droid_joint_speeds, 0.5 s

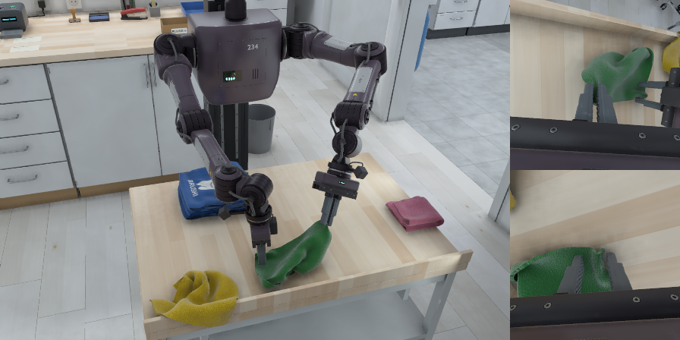R joints 61 -5 -4 30 -47 -85 -24, 692 -99 814, 8 6 -100, -97 22 -6, 31. L joints 96 27 -107 70 -43 7 -43, 704 74 905, 43 -38 -82, -11 -92 37, 5. Torso joints 663. Base. Camera 1555 -391 1713, -79 25 -56, 29 96 2

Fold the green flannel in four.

[0.03, 0.00, -0.01, -0.05, 0.04, 0.04, -0.04, 0.92, 0.00, 0.00, 0.00, 0.00, 0.00, 0.00, 0.00, 0.94, 0.000, 0.000, 0.000, 0.000]
